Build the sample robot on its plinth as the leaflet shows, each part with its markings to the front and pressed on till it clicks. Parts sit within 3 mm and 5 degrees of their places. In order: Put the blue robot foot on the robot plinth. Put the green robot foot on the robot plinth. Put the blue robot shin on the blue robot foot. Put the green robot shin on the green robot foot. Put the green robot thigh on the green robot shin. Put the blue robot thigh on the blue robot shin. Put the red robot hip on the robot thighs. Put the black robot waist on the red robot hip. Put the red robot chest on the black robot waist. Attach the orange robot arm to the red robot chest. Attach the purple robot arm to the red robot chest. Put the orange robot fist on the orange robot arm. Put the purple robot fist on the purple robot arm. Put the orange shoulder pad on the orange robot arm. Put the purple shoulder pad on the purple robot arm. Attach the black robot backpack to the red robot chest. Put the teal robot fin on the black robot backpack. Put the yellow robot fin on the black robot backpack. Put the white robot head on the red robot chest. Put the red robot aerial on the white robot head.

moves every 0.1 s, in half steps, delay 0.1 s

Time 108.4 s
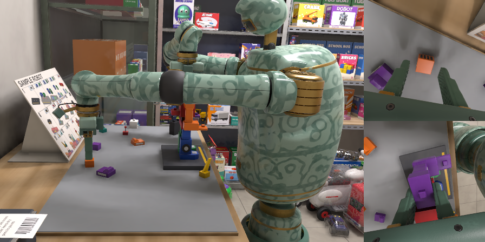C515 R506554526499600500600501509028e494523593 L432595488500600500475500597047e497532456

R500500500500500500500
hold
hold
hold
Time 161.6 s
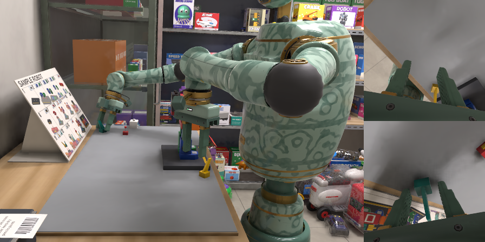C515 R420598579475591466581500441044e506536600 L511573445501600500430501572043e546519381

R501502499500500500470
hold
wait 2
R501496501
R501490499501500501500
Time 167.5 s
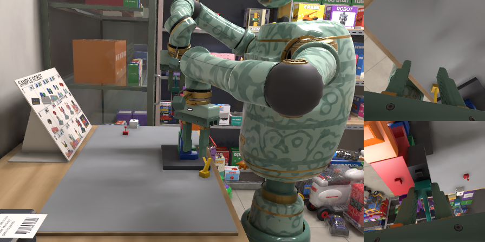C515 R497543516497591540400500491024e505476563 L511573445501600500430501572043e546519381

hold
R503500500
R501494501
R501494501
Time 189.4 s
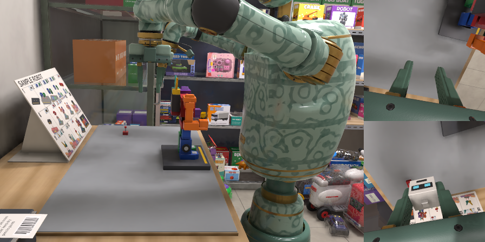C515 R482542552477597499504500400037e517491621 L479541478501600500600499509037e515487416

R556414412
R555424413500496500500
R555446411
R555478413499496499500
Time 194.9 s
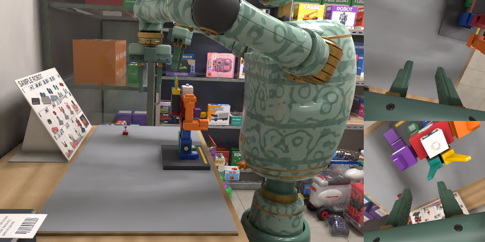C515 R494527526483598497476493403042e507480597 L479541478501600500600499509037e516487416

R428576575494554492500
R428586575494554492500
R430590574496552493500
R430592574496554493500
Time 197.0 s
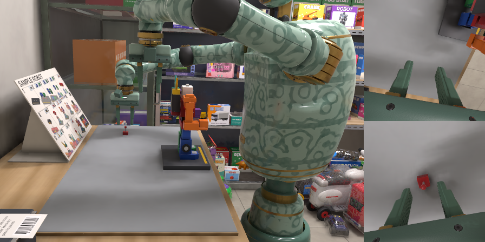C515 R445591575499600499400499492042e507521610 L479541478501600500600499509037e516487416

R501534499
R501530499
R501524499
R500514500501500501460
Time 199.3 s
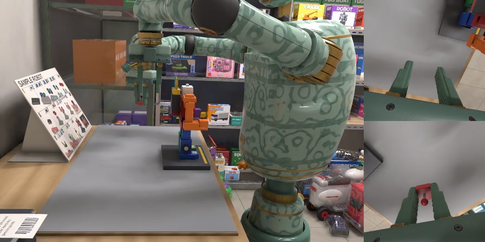C515 R466561554498600499409499542021e508509613 L479541478501600500600499509037e515488416

R565394432500548497500
R566398430500548497500
R566406430500548500500
R567422432500548500500
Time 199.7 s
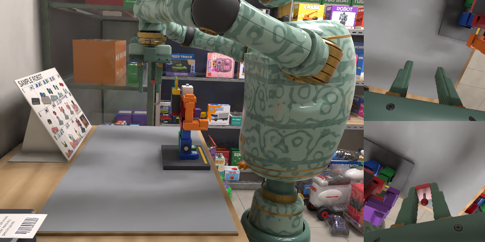C515 R480539540499600499430500572021e505498606 L479541478501600500600499509037e515487416

R566446433500548497500
R565470432500548497500
R563488433499546499500
R558498442500542500500
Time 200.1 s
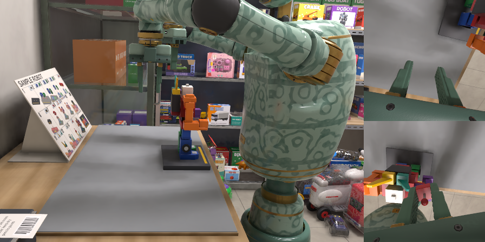C515 R495526525499600500462500592021e502493593 L479541478501600500600499509037e515487416

R551504449500536500500
R537520463499526499500
R521536479499516499500
R510536490
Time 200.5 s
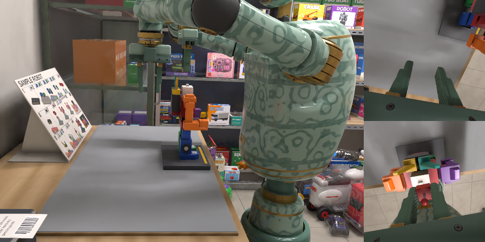C515 R505528514499600500488500599021e498496582 L479541477501600500600499509037e515487416

R504526499
R501514501
hold
hold
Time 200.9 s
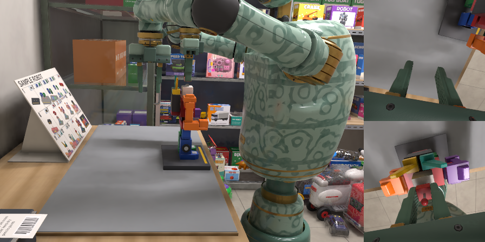C515 R506534513500600500491500600021e497501581 L479541478501600500600499509037e515487416

hold
R501504499
R501508499
R500508500
R500508500
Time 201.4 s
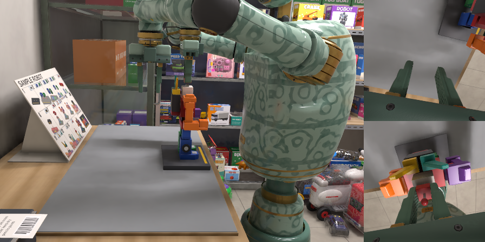C515 R506536512500600500491500600021e497501581 L479541478501600500600499509037e515487416

R501508501
R503506500e499512499
hold
hold
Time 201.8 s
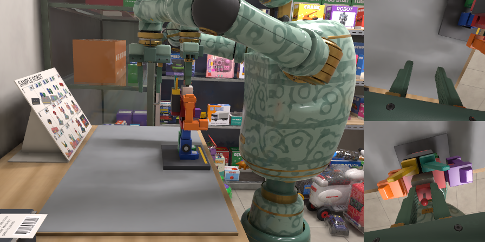C515 R506537512500600500491500600021e497503581 L479541478501600500600499509037e516487416

hold
R500506500
R500510500
R501508501
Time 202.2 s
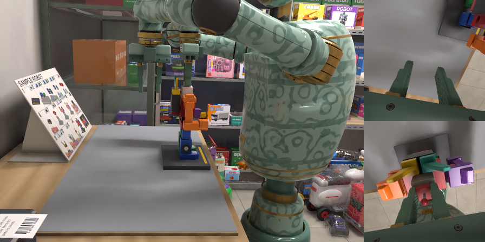C515 R506538512500600500491500600021e497504581 L479541478501600500600499509037e515487416

hold
R500500500
R500494500
R501492499
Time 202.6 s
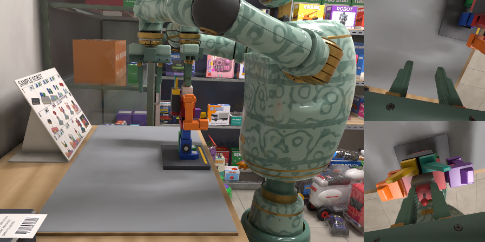C515 R506538512500600500491500600021e497504581 L479541478501600500600499509037e515487416

R503492500
hold
hold
R501492501500500500515
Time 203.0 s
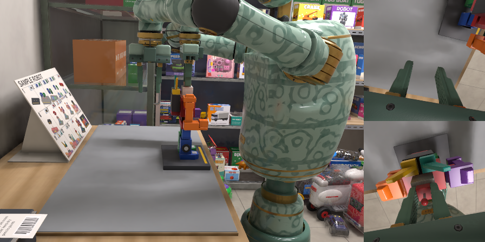C515 R506538512500600500491500600021e497504581 L479541478501600500600499509037e516487416

hold
hold
hold
hold
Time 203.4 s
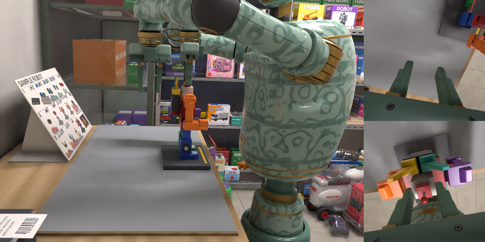C515 R506537513500600500491500600036e497503581 L479541478501600500600499509037e516487416

hold
R501500499
hold
hold
R501490501
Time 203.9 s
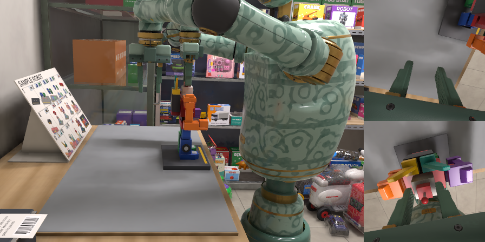C515 R506537512500600500491500600036e497503581 L479541478501600500600499509037e515487416

R501476501
R500458503
R500444508500500500534
R500444528
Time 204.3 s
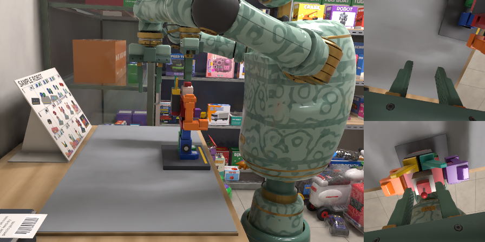C515 R506532513500600500490500600036e498500581 L479541478501600500600499509037e515487416

R498454551
R496474578
R495488599
R495500605e536512597
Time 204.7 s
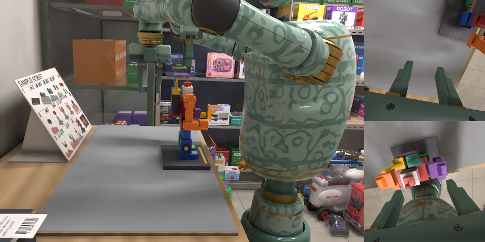C515 R506523523500600500490500600070e501493591 L479541477501600500600499509037e515487416

R495508602
R496514583
R498516562
R499514535
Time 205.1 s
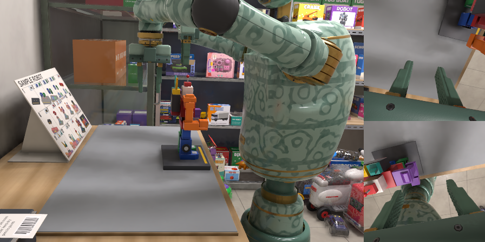C515 R504524545500600499490501600070e509496612 L479541478501600500600499509037e515488416

R500508514
hold
hold
hold
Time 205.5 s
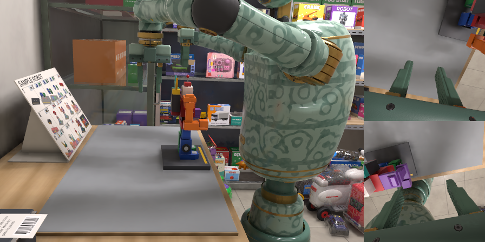C515 R504526550500600500490500600070e512497617 L479541478501600500600499509037e515488416

hold
hold
hold
hold
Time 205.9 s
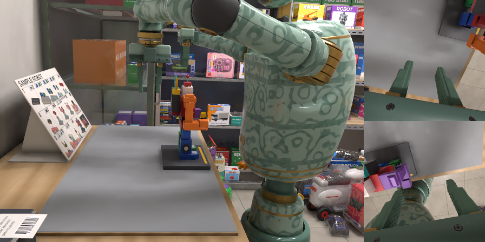C515 R504526550500600500491500600070e512497617 L479541478501600500600499509037e515488416

hold
hold
hold
hold
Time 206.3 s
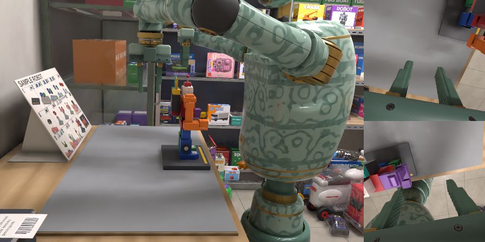C515 R504526550500600500491500600070e512497617 L479541478501600500600499509037e515488416

done
